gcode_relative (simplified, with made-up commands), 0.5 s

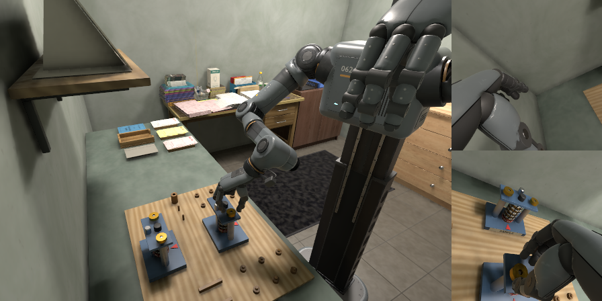R 527 -141 161, 1 1 -100, 70 -72 0, 30, tips 17 23 124, 26 70 125, 6 70 125, -13 40 67. L 580 181 586, 0 0 -100, -100 -1 0, 96, tips 17 13 122, 29 -106 123, 6 -107 125, -18 -107 121. Base. Camera 918 281 674, -57 -66 -48, -76 65 1

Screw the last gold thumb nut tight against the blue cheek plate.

T1 G91 G1 X5.8 Y-1.3 Z-7.4 A-0.2 B0.1 C56.2 S30.3
T2 G91 G1 X0.6 Y-0.1 Z0.1
